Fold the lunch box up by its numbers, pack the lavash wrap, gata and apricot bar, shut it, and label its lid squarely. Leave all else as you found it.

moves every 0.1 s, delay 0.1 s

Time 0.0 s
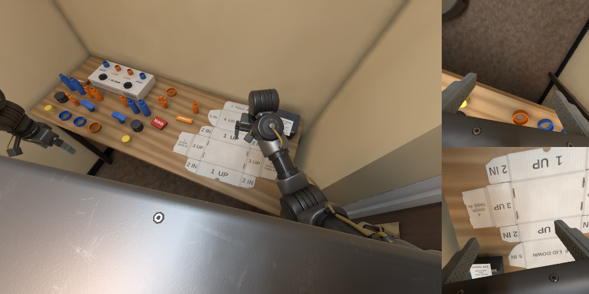C562 R530659343500600500402500521110e556628274 L339665335500600500402500521110e349560286 E512562

hold
E493500
E475500
E447500
E415500
E385500
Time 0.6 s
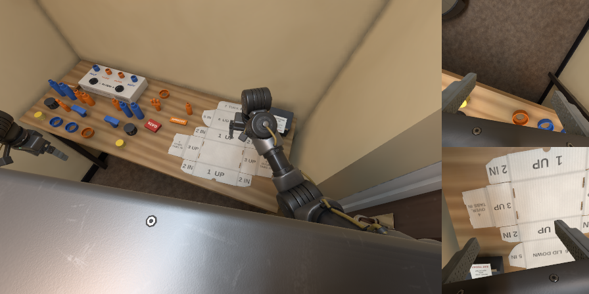C562 R522659345500600500401500513110e552628279 L332665322500600500401500513110e346560274 E508562

E361499
E342499
E330499
E326500
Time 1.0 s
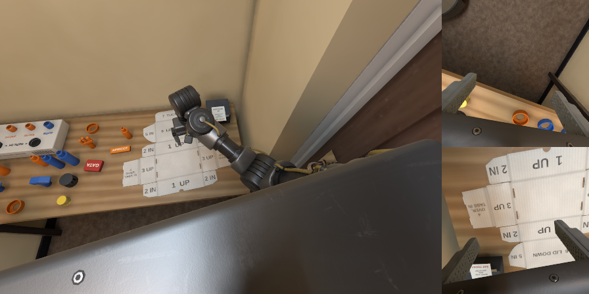C562 R455659337500600500411500454110e519628301 L313665210500600500411500454110e352560179 E473562

E331500
E345500
E364499
E391499
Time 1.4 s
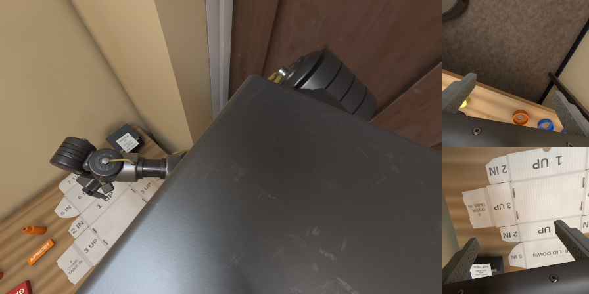C562 R400659285500600500461500408110e473628297 L372665097500600500461500408110e422560097 E434562

E423500
hold
hold
hold
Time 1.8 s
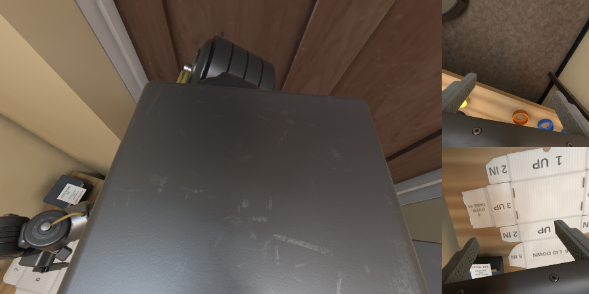C562 R390659251500600500492500400110e454628285 L423665063500600500492500400110e470560079 E415562

hold
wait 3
E502500
E517500
E542500
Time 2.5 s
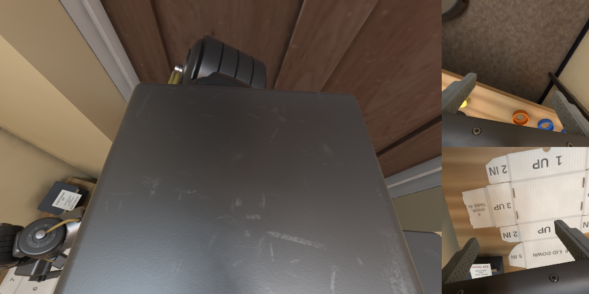C562 R390659250500600500493500400110e454628285 L425665062500600500494500400110e472560079 E414562

E574500
E605500
E632500
E653500
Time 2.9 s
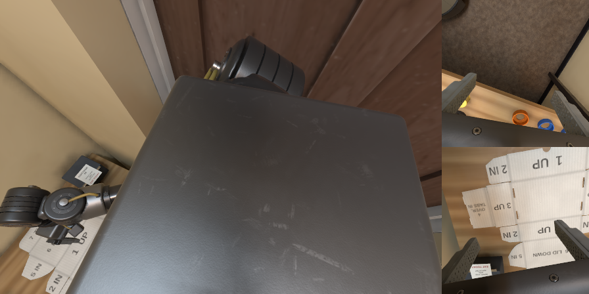C562 R399659282500600500464500407110e471628296 L376665092500600500464500407110e427560095 E432562

E665500
E669500
E663500
E648500
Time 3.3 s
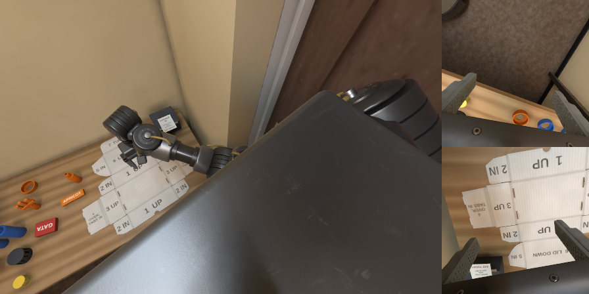C562 R450659335500600500414500450110e515628301 L314665201500600500414500450110e355560171 E470562

E625500
E596500
E562500
hold
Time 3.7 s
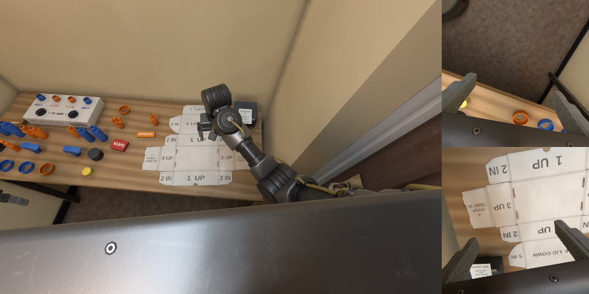C562 R506659347500600500400500499110e546628286 L321665297500600500400500499110e342560251 E500562

hold
hold
hold
hold
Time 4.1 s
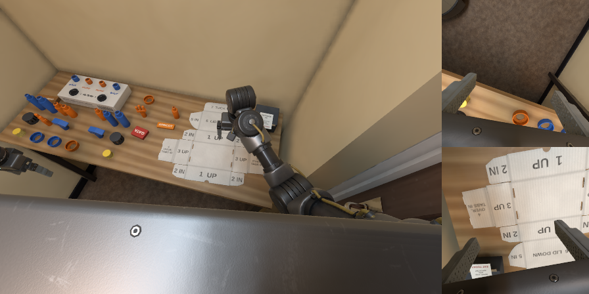C562 R514659346500600500400500506110e549628282 L326665310500600500400500506110e344560263 E504562

hold
L527501499501508499460
L554502498502515498460
L572503496502520497460
L571501497502519498500
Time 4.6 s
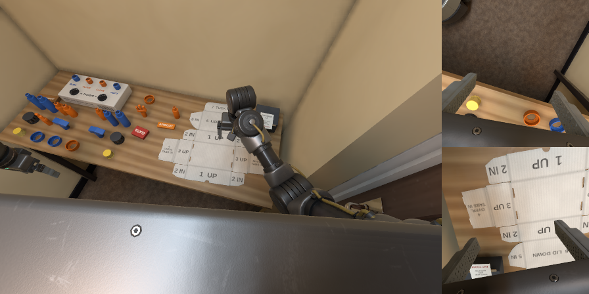C562 R514659346500600500400500506110e550628282 L336666310501600501401501516110e344559261 E504562

L572502497502520497500
L570503498502520497500
L571504497502520497500
L570504497502520497460
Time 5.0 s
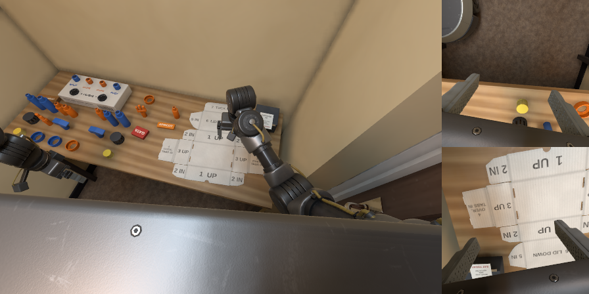C562 R514659346500600500400500506110e549628282 L367667309505600503411503545087e344562263 E504562

L571503497502520497460
L570503497503519497460
L571503497503519498460e515531525
L570503497503520498463
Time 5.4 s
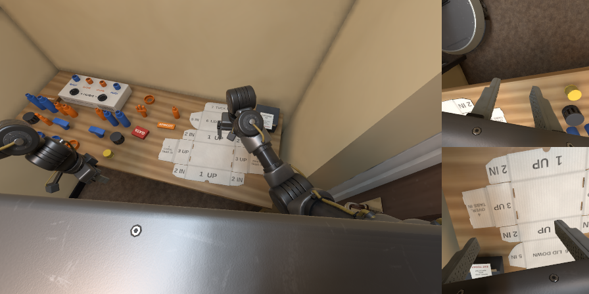C562 R514659346500600500400500506110e549628282 L392668308509599505424504565037e347570268 E504562

L570503498503520498500
L570503497503520498500
L571503497504519498500
L566503497504518498500e539529542
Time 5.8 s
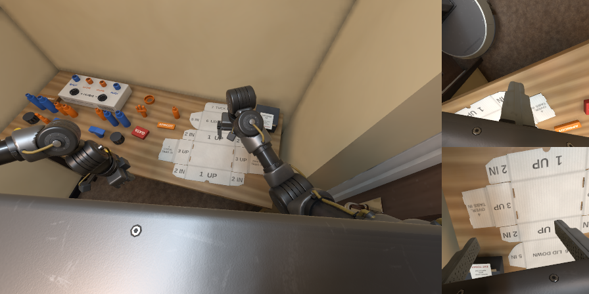C562 R514659346500600500400500506110e549628282 L423670307513599506447502585000e360589284 E504562

L543502498502512499500e527514531
L518500500e511503516
hold
hold
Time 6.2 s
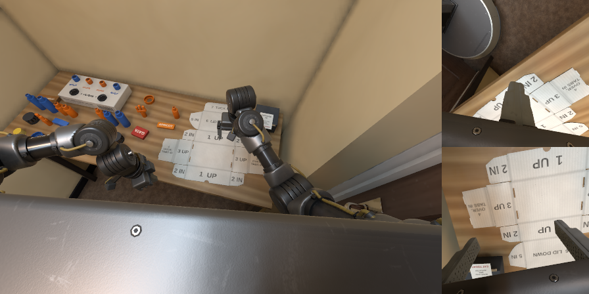C562 R514659346500600500400500506110e549628282 L437670307515599507460500592000e367592292 E504562

hold
hold
L501500500500500500500
R501500500 L500500500 B500500504
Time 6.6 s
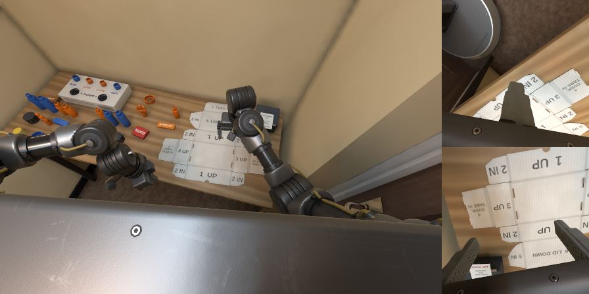C562 R514659346500600500400500506110e549628282 L437670307516599507460500591000e367592292 E504562

B500500510
B500500518
B500500526
R499500500 B500500534
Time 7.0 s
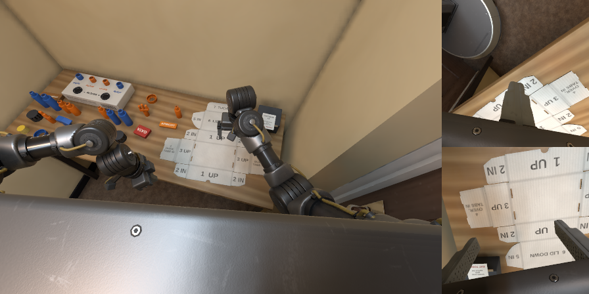C562 R514659346500600500400500506110e549628282 L437670307516599507460500591000e366592290 E504562

B500500541
B500500546
L499500499 B500500553
R499499500 B500500559
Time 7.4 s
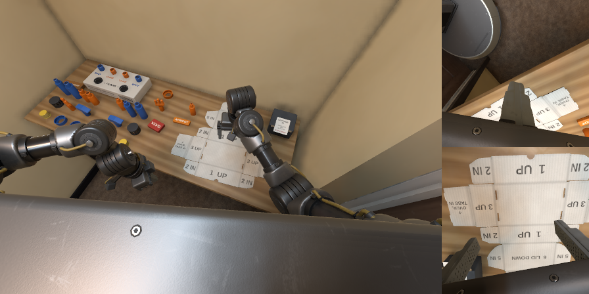C562 R514659346500600500400500506110e548628283 L437670307516599507460500591000e365592289 E504562

B500500565
B500500570
B500500575
R500500499 B500500579
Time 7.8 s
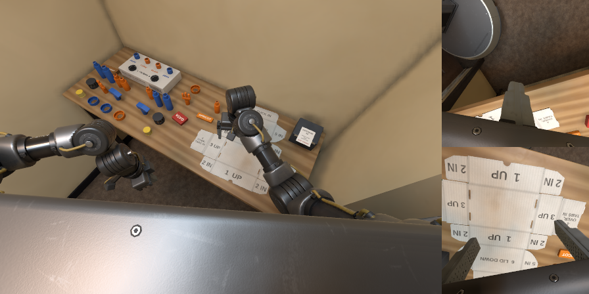C562 R514659346500600500400500506110e549628282 L437670307516599507460500591000e367592291 E504562

L500499499 B500500582
B500500585
B500500588
B500500588
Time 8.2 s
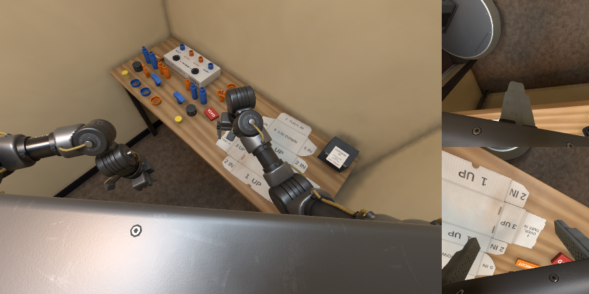C562 R514659346500600500400500506110e547628283 L437670307516598507460500591000e365592287 E504562

B500500589
R500500500 B500500590
B500500590
B500500589
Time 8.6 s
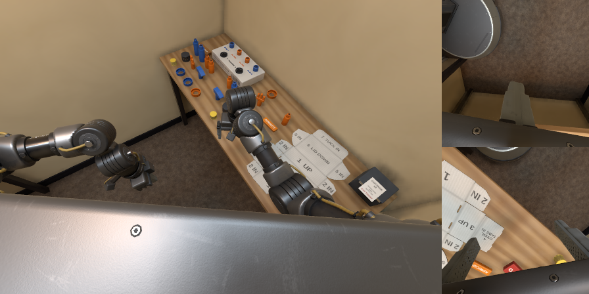C562 R514659346500600500400500506110e547628284 L437670307516598507460500591000e365592287 E504562

B500500587
B500500583
B500500582
B500500578
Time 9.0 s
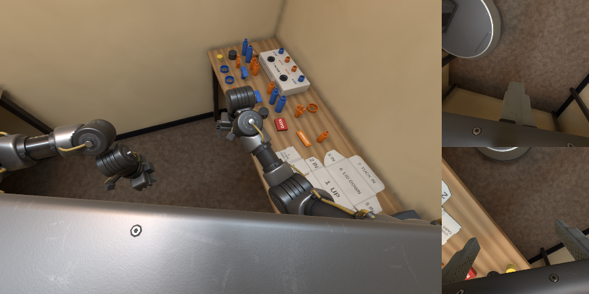C562 R514659346500600500400500506110e549628282 L437670307516598507460500591000e367592291 E504562

B500500574
B500500569
B500500563
L501500500 B500500558
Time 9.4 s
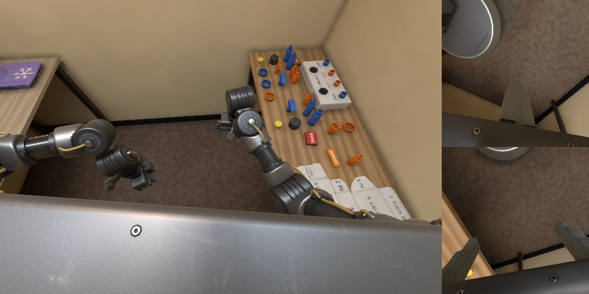C562 R514659346500600500400500506110e548628283 L437670307516598507460500591000e366592289 E504562

B500500552
B500500544
R501500500 B500500537
R502500500 B500500531
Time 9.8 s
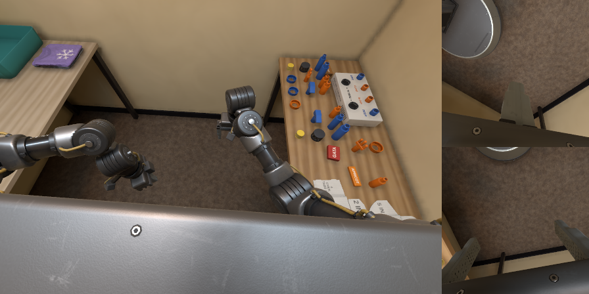C562 R514659346500600500400500506110e549628283 L437670307516598507460500591000e366592290 E504562

B500500524
L501500501 B500500516
R501500500 B500500508
B503500502
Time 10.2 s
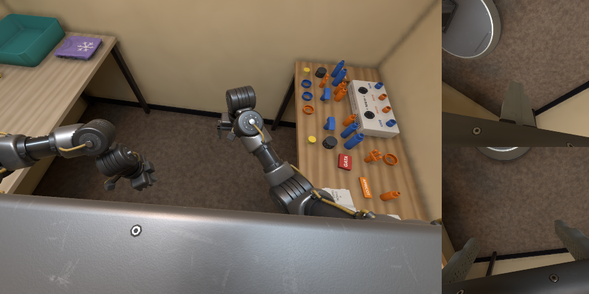C562 R514659346500600500400500506110e549628282 L437670307516598507460500591000e367592292 E504562

B512500500
R501500500 B524500499
B536500499
B547500499
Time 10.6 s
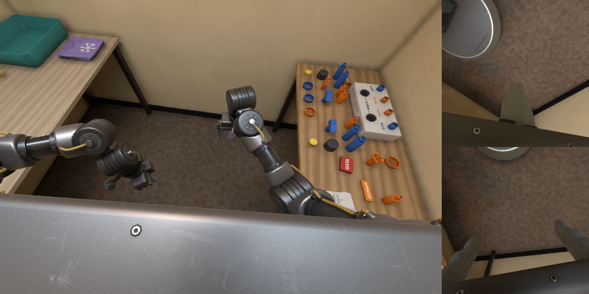C562 R514658347500600501400500506110e549629284 L437670308516598508460499591000e367592294 E504562

L501501503 B556500499
B563500499
B568500499
B569500499
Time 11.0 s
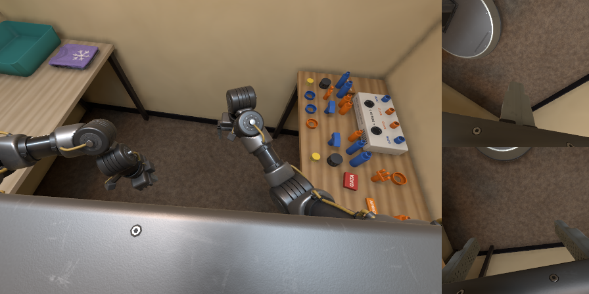C562 R514659346500600500400500506110e550629282 L437670307516598507460500591000e367592292 E504562

B569500499
B566500499
B563500500
B554500500
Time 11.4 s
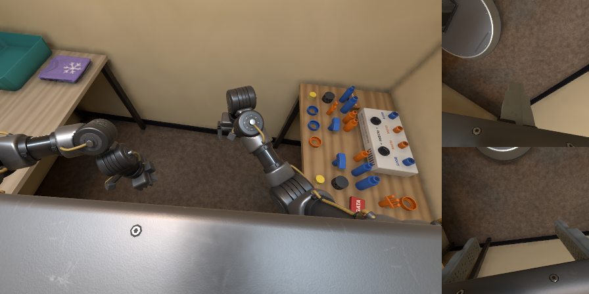C562 R514659346500600500400500506110e550628285 L437670307516599507460500591000e367592294 E504562

B545500500
B534500499
B523500499
hold
